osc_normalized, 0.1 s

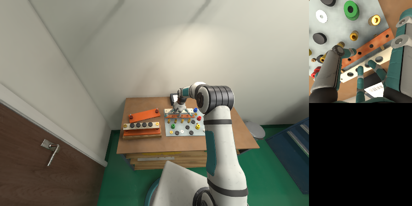R 624 247 924, 0 0 -100, 91 41 0, 44, tips 0 -30 147, 113 -37 129, 17 24 147, -17 24 146, -112 -36 130. Base. Camera 15 218 1738, 60 25 -76, 39 -92 0

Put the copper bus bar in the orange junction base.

[0.017, -0.034, -0.045, 0.000, 0.000, 0.000, 0.45, 0.000, 0.000, 0.000, 0.000, 0.000, 0.000, 0.000, 0.000, 0.000, 0.000, 0.000, 0.000, 0.000, 0.000, 0.000, 0.000, 0.000, 0.000]
